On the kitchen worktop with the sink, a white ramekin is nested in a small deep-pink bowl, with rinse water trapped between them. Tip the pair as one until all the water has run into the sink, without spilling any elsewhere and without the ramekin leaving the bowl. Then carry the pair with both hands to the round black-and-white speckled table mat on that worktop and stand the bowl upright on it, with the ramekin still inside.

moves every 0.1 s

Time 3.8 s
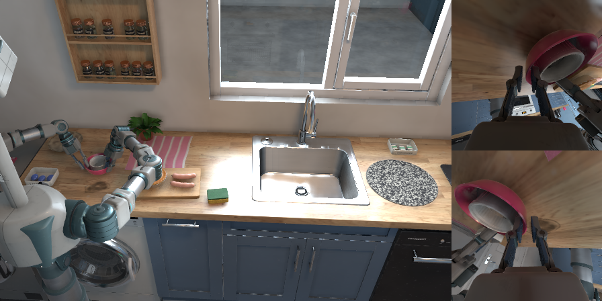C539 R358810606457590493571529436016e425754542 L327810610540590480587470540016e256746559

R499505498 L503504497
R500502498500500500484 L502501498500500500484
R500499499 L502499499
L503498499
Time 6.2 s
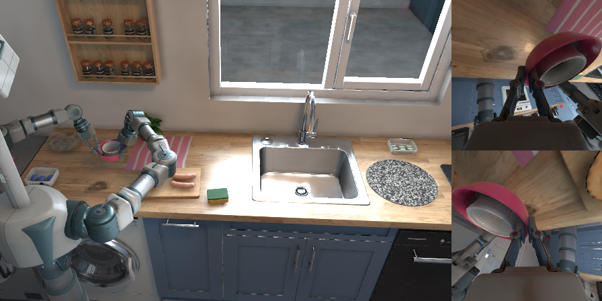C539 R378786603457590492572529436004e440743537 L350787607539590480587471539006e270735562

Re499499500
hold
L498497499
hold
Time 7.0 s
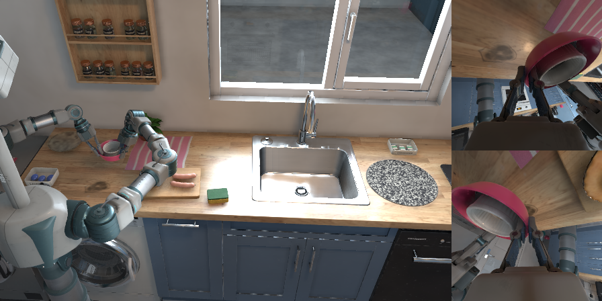C539 R380786602458590492572528437004e443743536 L352787606539590480587471540006e273735562

B500476501
B500471502
B500466502
B500461503
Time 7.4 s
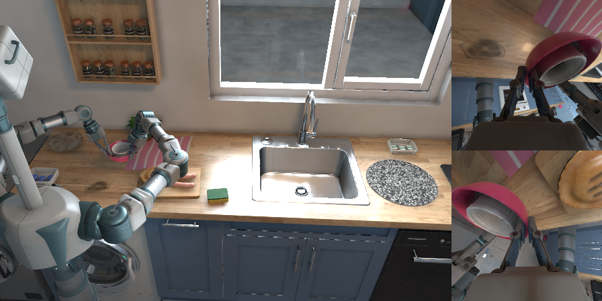C539 R392786601458590492572528437004e456743535 L364787604539590480587471540006e285735560

B500457503
B500453503
B500449503
B500444503
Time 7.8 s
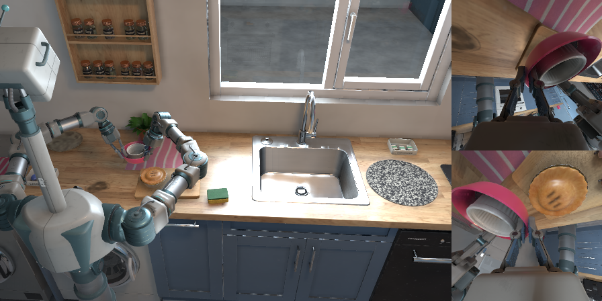C539 R411786598458590492573528438004e475743533 L383787602539590481587471541006e304735556

B500441503
B500438504
B500435504
B500432504
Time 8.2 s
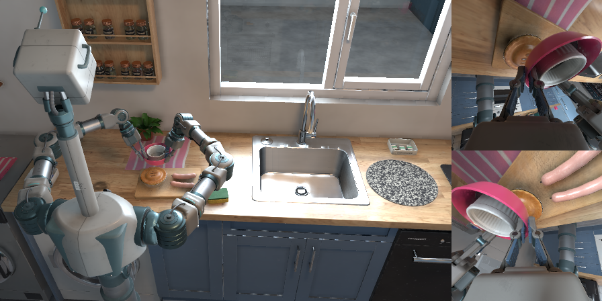C539 R436786595458590491573528438004e500743531 L408787598540590481586471542006e329735552

B500430504
B500428504
B500427504
B500426505
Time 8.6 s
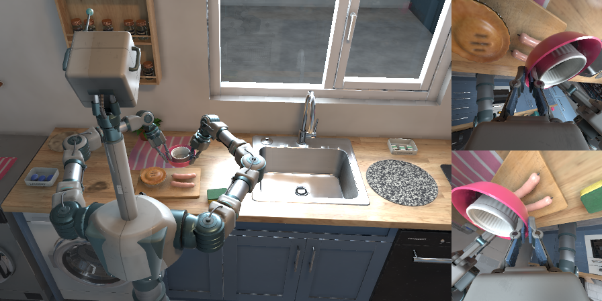C539 R465786592458590491574528439004e530743528 L437787595540590482586471543006e359735547

B500426505
B500424505
B500425504
B500426504
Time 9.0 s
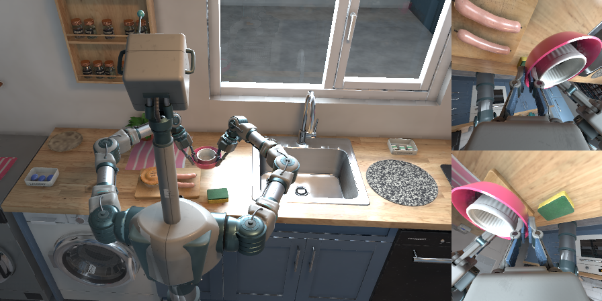C539 R495786589458590490575529440004e561743526 L467787591540590482585471544006e389735543

B500427504
B500428505
B500430505
B501432504
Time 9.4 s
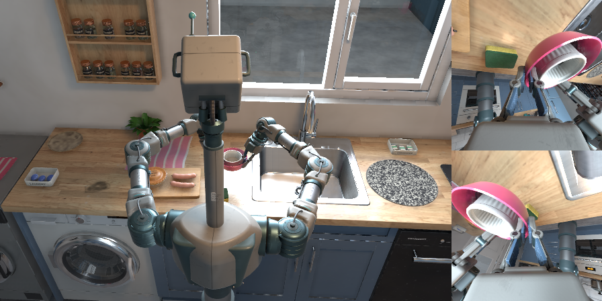C539 R525786586458590489576529441004e591743525 L497787588540590483584471545006e419735539

B501435503
B500438504
L497498499 B500441504
B500444503
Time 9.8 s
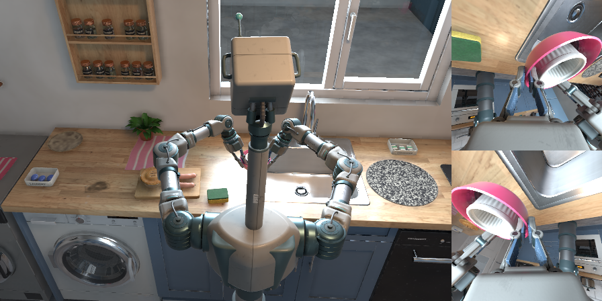C539 R551786585458590489576529442004e617743524 L522787586540590483584471546006e445735536

B500447503
B500452503
B500456503
B500461502
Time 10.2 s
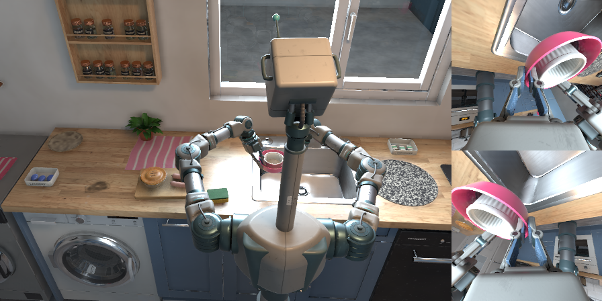C539 R571786583458590489577529443004e638743523 L543787585540590484584471547006e466735534

B500466502
B500471502
B500476501
B500481501
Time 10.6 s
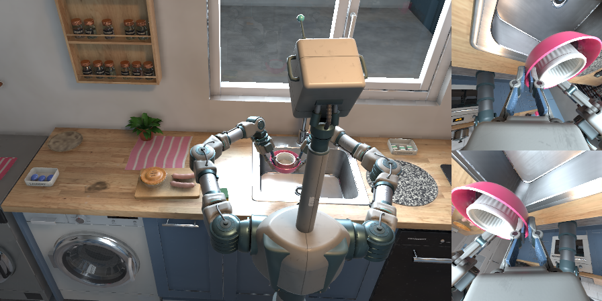C539 R583786583458590488577529443004e650743523 L555787584540590484583471547006e478735533

B500486501
B500492501
hold
hold
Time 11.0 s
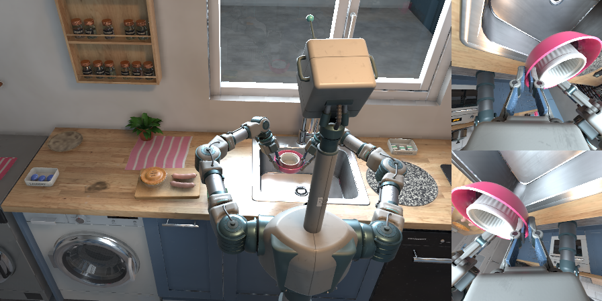C539 R587786583458590488577529444004e654743523 L559787584540590484583471547006e482735532

R498498499500500500500 L497498499500500500500
R500499502 L499499502
R502501506501500500500 L502501506
R504504513503500500500 L503504512502500500500
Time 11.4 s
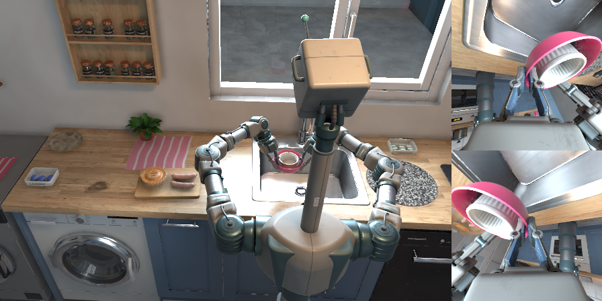C539 R586787584458590488577528443004e652743523 L558787585540590484583471547006e484735533

R504507518505500500500 L504507518505500500500
R504509522507500500500 L504509522507500499500
R504510524510500500500 L503510523509500499500
R503510523512500500500 L503510523512500499500
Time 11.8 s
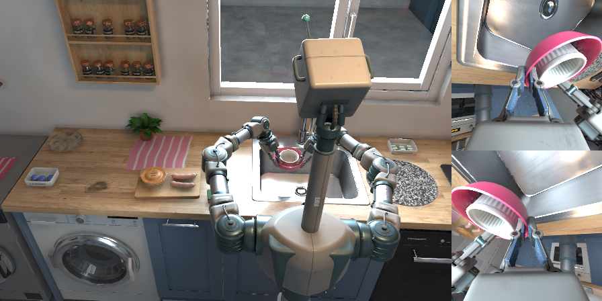C539 R588792594459591495578533446004e648745525 L560792595541591491583467545006e490738534

R503509521514500500500 L503509521514500499500
R502508516516500499500 L502508516516500499500
R501506510516500499500 L501506511516500499500e492501499
R500503505515500500500 L500503505515500499500
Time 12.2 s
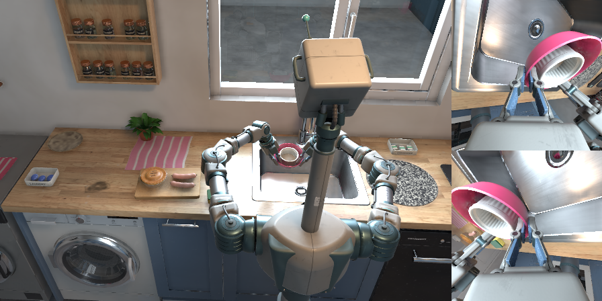C539 R589797602460591515578542454004e651747524 L561797603542590510583457537006e488740534

R500500501515500500500 L499501502514500499500
R500500499514500500500 L499500500514500499500
R499499500514499500500 L499500501514500499500
R499500500514499500500 L499500501514500499500
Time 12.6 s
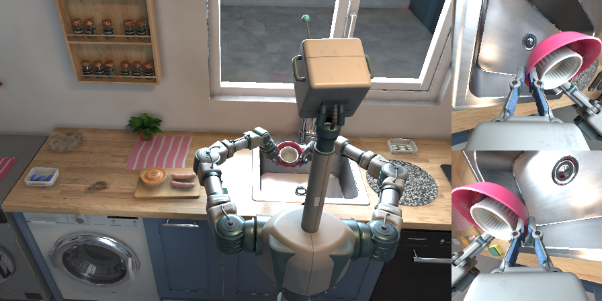C539 R589798604461586533579550463004e658749521 L561798604543586529582450527006e481739532

R499500500513499500500 L499501501513500499500
R500500500513499500500 L499500502513500499500
R500499500513499500500 L499500502514500499500
R500499499513499500500 L499500502514500499500e495499498
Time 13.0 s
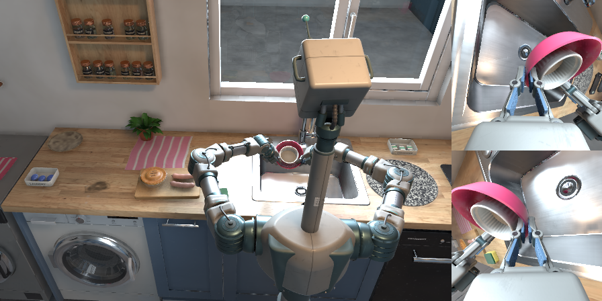C539 R589800605462578549579555474004e663750518 L561800606544578545581445517006e477739531

R499499499513499500500 L499500502514500499500
R499499500513499500500 L499500502514499500500
R499500500513499500500 L498500502514499500500
R499500500513499500500 L499500503513500499500
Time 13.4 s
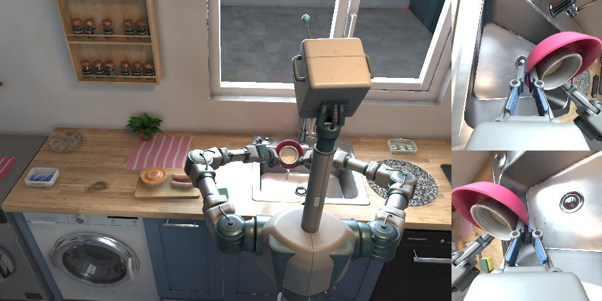C539 R589800606463568564580558485004e666754516 L561800607544567559581442506006e474740530

R500499500513499500500 L499500503513500499500
R499499500514499500500 L499499503514500499500
R499499500514499500500 L499499503514500499500
R499498500513499500500 L499499503514499499500
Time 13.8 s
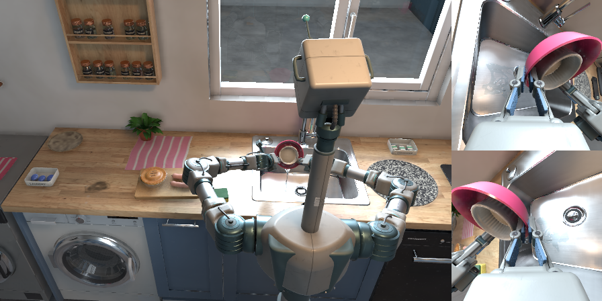C539 R589801608464554576581559496004e668761513 L561801608545554571580441494006e471749529

R500498500513499500500 L499499504514499499500
R498498500514498500500 L499498504514499500500
R496497500514498501500e493545487 L498498504514499500500
R495496500513498501500e481570477 L499499503512499499500
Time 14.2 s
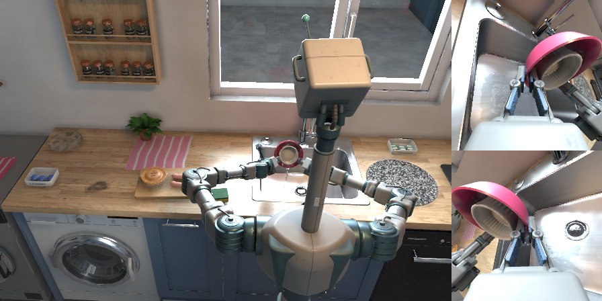C539 R589801610464539585581558508004e667773509 L561801610546539580580442483006e469761526

R497496499511498500500e468579471 L500499503510500499500
R501496499510499501500e460572469 L501498503509500500500
R502498499509500501500e462553475 L501499502508499500500
R503498499507500501500e471533482 L500500502507499500500
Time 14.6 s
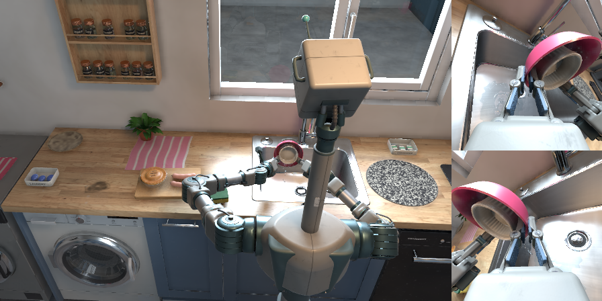C539 R589801610464529589582555515004e653802498 L561801611546528584579444475006e469768524

R502497499505500501500
hold
hold
L498498500500499500500
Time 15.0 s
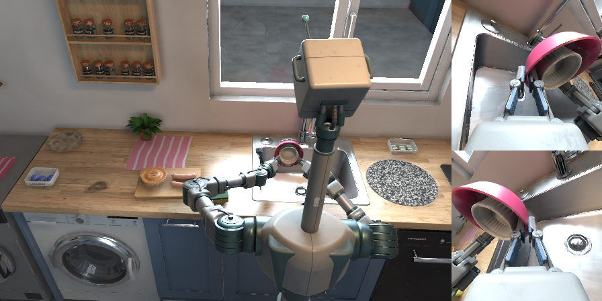C539 R589802611464526590582555517004e649806495 L562801611546525585579445473006e470770524

hold
hold
R501497496498499501500 L498498499497499500500
R501497495493499501500 L498498498493499500500e501483506
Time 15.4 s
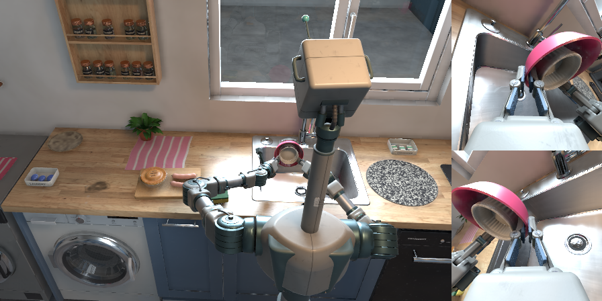C539 R589802611464527589582555516004e649806495 L562802611546526585579444474006e470770524

R501496494489499501500e503490510 L498497497488499501500
R500496493485499502500 L498497495484500501500
R500495492483499501500 L498497494482500501500
R500495492483499501500 L499497494482500501500
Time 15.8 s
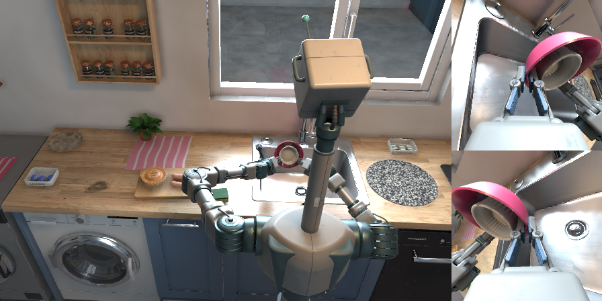C539 R589802609464545582581558504004e650801500 L561802609546544577580441486006e470757527

R500495492483499502500 L499496494482500501500
R500495492483499502500 L499496494482499501500
R500494491483499501500 L499495492482499501500e513463506
R499494487483499501500 L498495488483500501500
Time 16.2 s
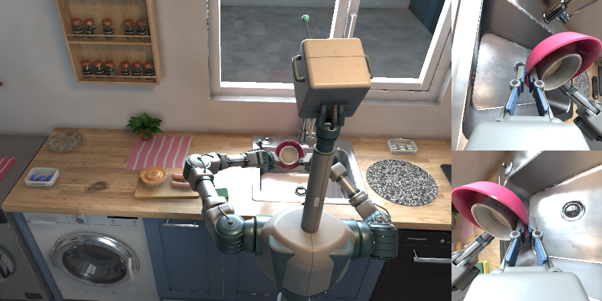C539 R589801606463564567580559489004e650794507 L561801607545563563580441502006e473742530

R499494483483499501500 L498495484483500501500
R499495479483499501500 L498496480482499501500
R498495477483499502500 L497496477482500501500
R497496475483499502500e493494507 L496497475482500501500e501493499
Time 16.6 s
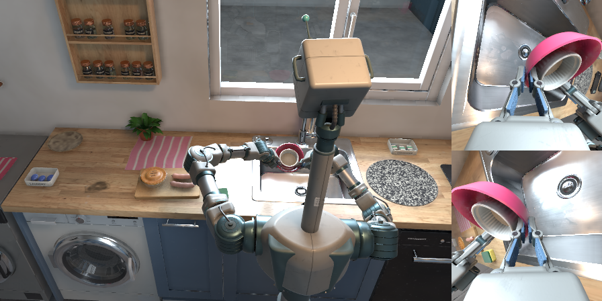C539 R588800599462578549579555474004e649789510 L560800600544578545581444517006e474734530

R496496474483499501500 L494498474482500500500e499496499
R494496474483499501500 L493497474482500500500
R494496475483499502500 L493497475482500501500
R494496477483499502500 L493496477482500501500
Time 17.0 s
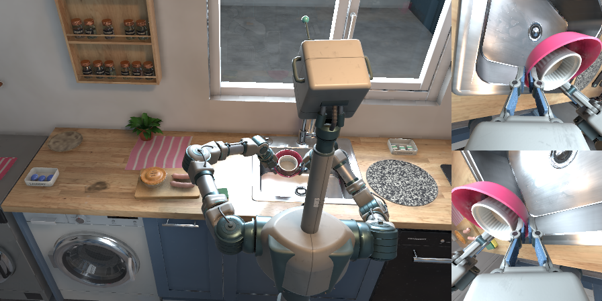C539 R586800588461588527579547461004e646787513 L558800589543587524582452531006e473733529

R494496480483499502500 L493497479482500501500
R495495483483499501500 L494496483482500500500
R496495489483500501500 L495495488482500500500
R497495493483500502500e490480512 L497494492482500501500
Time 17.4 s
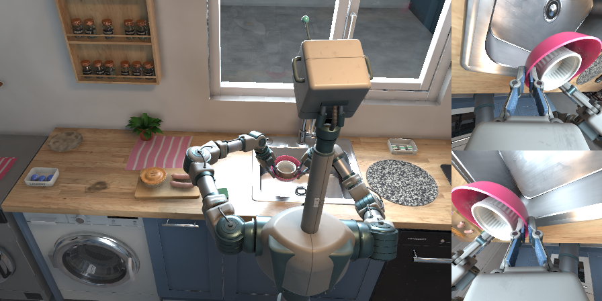C539 R583799582460591503578536450004e642783517 L555799583542591500582462542006e474735530

R500494496486500502500e494478511 L499494495485500501500
R501494498490500501500e495482509 L501494497489500500500
R501496498495500501500e496490506 L501496497494500500500
Re498496502 L500496497
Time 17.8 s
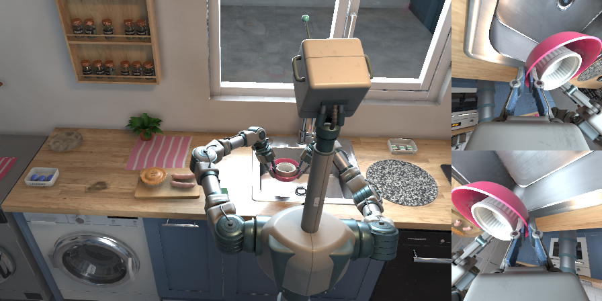C539 R583798581458590487578528444004e640776521 L555798582540590485583471548006e479736532

hold
R501497498501500500500
hold
hold
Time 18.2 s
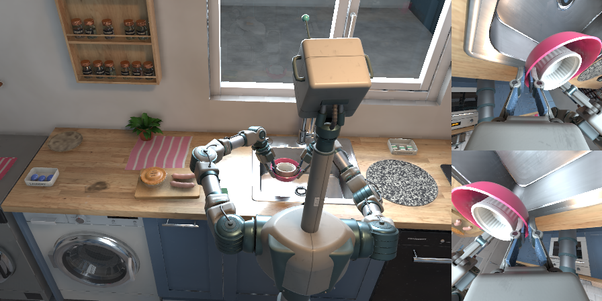C539 R583798581459590487578528444004e640775521 L555798582540590485583471548006e479736532

B500497500
B500491500
B501483500
B501475500
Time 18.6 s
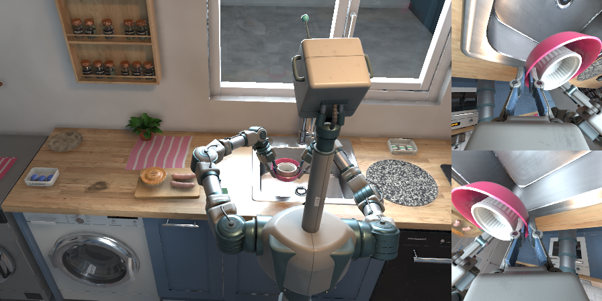C539 R585798581459590487578528444004e643775521 L557798582541590485582471548006e483736532

B501467500
B501461500
B502455500
B502449500
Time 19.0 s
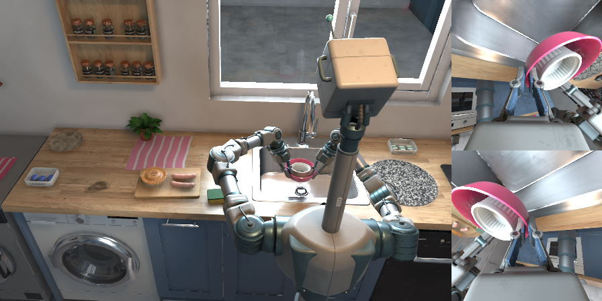C539 R603798581459590487578528444004e661776520 L575798582540590485583471548006e500736532

B502444500
B502440500
B502436500
B502432500
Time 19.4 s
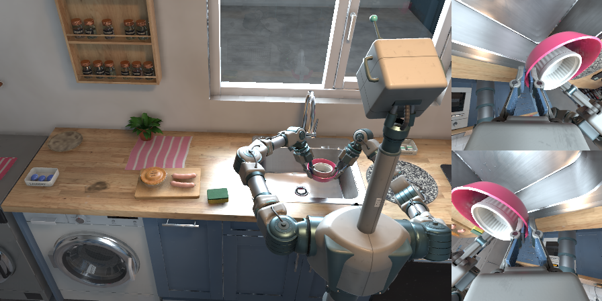C539 R629798580459590487578528444004e686776520 L601798581540590485583471548006e526736531

B502430500
B502428500
B502427499
B502428499
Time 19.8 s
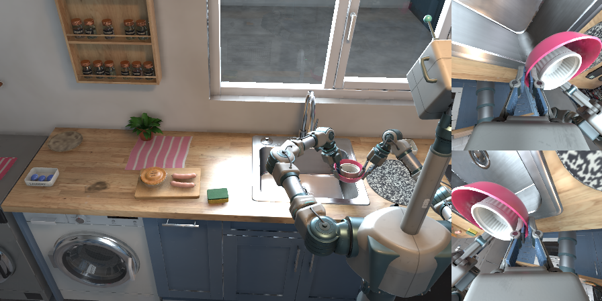C539 R660798579459590487578528444004e717776519 L632798580540590485583471548006e557736530

B503430500
B503432500
B502435500
B502439500
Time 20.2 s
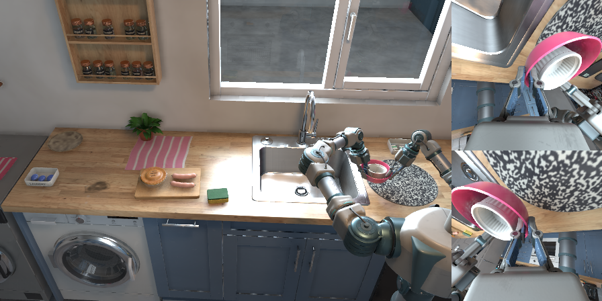C539 R690798579458590487578528444004e746775518 L662798580540590485583471548006e586736529

B502444500
B502449500
B501455500
B501461500
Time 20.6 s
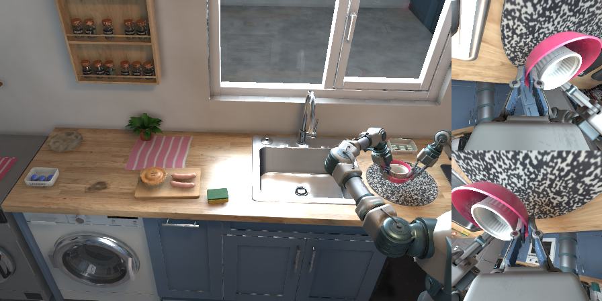C539 R713798578458590487578528444004e769775518 L685798579540590485583472548006e608736529

B501469500
B501476499
B501483499
B500491500
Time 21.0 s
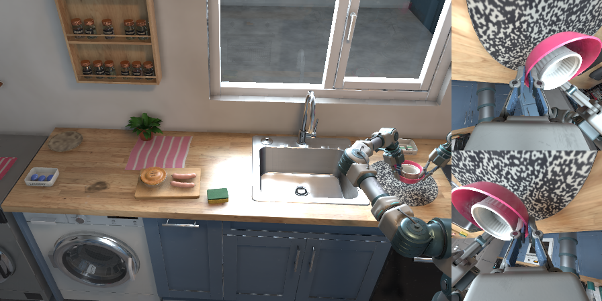C539 R724798578458590487578528444004e780775518 L696798579540590485583471548006e619736529

hold
hold
hold
hold
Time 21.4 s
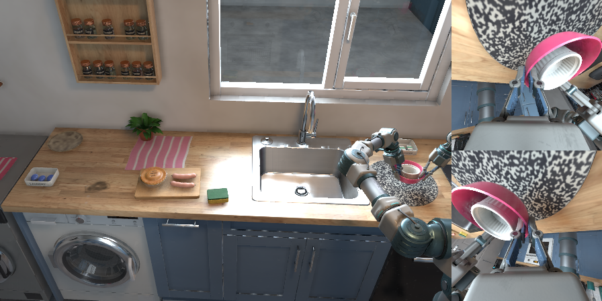C539 R724798578459590487578528444004e780775518 L695798579541590485583471548006e619736528

R502498499
hold
hold
hold
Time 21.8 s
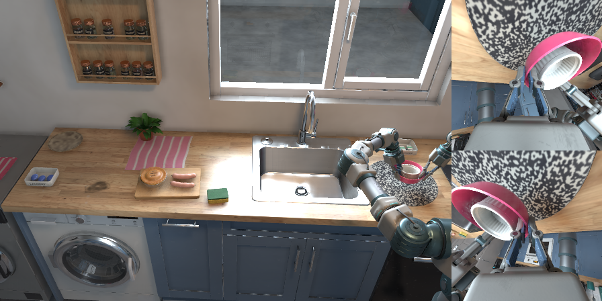C539 R724798578458590487578528444004e781775518 L696798579540590485583471548006e620736529

hold
hold
R500498504500500500500 L499498504500500500500
R499500510e493487507 L499500510
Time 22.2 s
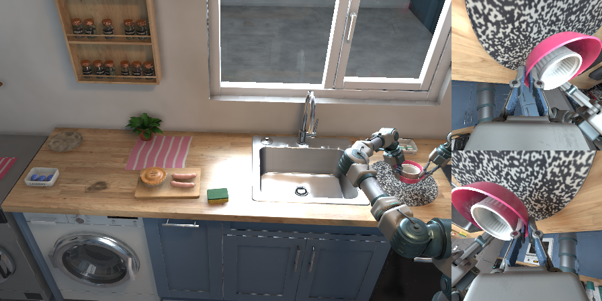C539 R724798579459590487578528444004e780775518 L696798580540590485583471548006e621736529

R499506516e491484508 L498506516
R498511519e487485508 L498511518
R499514515 L499514514
R500516508 L500516508
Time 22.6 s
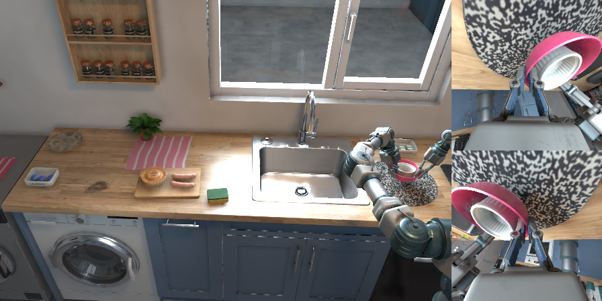C539 R723803587458590486578527444004e776770521 L695803588540590484583472549006e627741531

R500514503 L500514503
R500512500 L500512500
R500508499 L500508499
R500505498 L500506498
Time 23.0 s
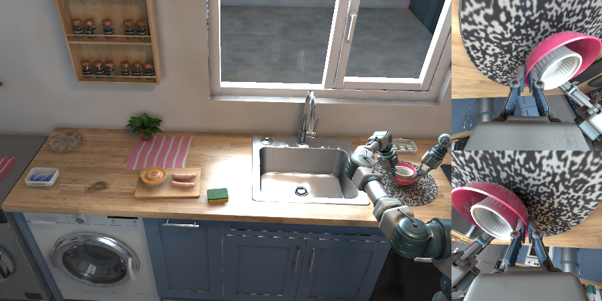C539 R723809588459590487578528444004e775771521 L695810589540590485583471548006e629745531

R500501498
hold
R500498498501500500500
hold
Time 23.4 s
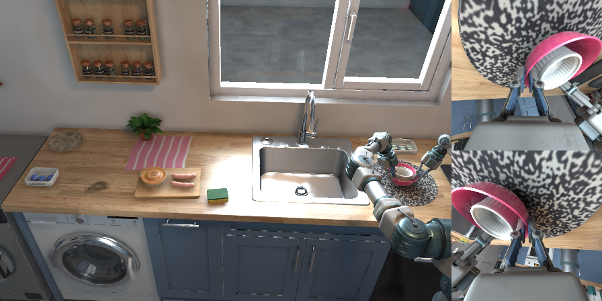C539 R723810588459590487578528444004e775771520 L695810589540590485583471548006e629745531

hold
R500500498500500500510 L500500498500500500510
R500500498500500500508 L500500498500500500508
hold
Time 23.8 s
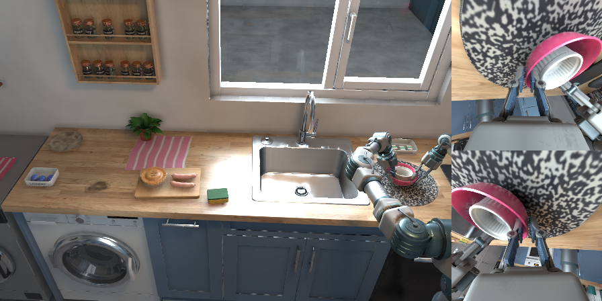C539 R724810588459590487578527444015e775771521 L695811589540590485583471549015e629745531

R499497499 L501497499
R502493499 L498493499
R505487499 L496486500
R509477500 L492477501
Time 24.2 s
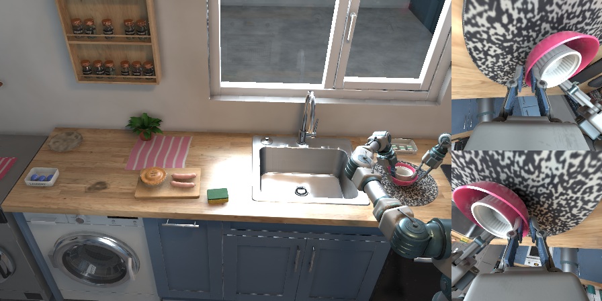C539 R724808588459590487578528444014e775770521 L694808589540590485583471548014e628744531

R512468502501500500526 L489468502500500500526e500485500
R516459503 L485460503e499479499
R518455503 L482454504
R517459503 L484458504
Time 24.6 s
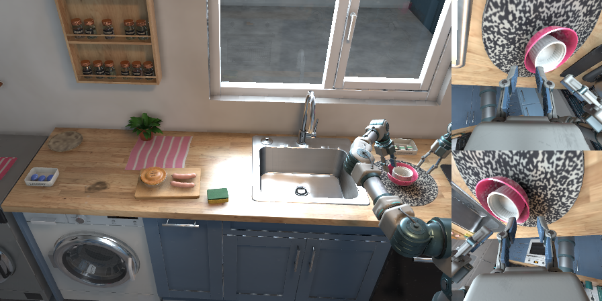C539 R731792590459590488578528444040e778761522 L688792592540590485583471548040e625736530

R514467502 L488467503
R507481500 L494481501
R502493499 L498493499
hold
